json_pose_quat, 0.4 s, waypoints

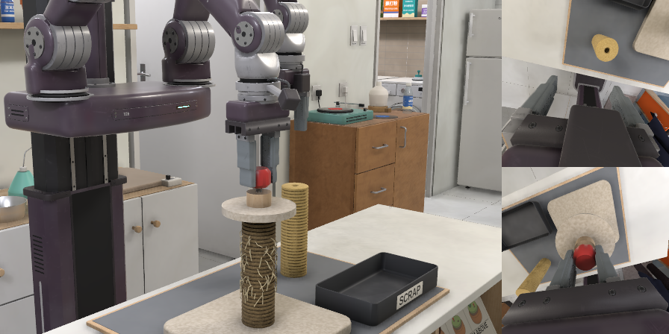R 552 -183 280, 1 1 -100, -19 -98 -1, 35. L 393 129 308, 0 0 -100, 0 -100 0, 94. Base. Camera 1159 -997 508, -59 78 -20, 79 61 0
{"right": {"position": [0.552, -0.183, 0.280], "rotation": [0.005, -0.995, 0.097, -0.002], "gripper": 0.035}, "left": {"position": [0.393, 0.129, 0.308], "rotation": [0.000, -1.000, 0.000, 0.001], "gripper": 0.094}, "base": [0.000, 0.000, 0.000]}

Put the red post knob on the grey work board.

{"right": {"position": [0.550, -0.184, 0.288], "rotation": [0.002, -0.994, 0.106, -0.002], "gripper": 0.000}, "left": {"rotation": [0.001, -1.000, 0.000, 0.001]}}
